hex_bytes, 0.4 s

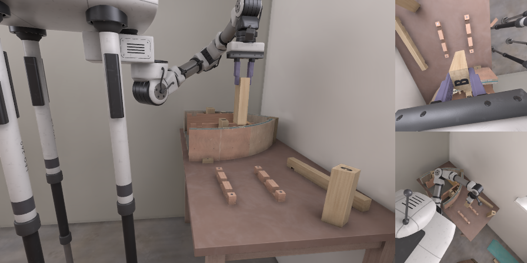R 153 23 722, 0 100 0, -99 0 -15, 31. Base. Camera 386, 1 27 96, 100 -2 0

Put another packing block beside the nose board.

36872180B80280E81DFF9800800800
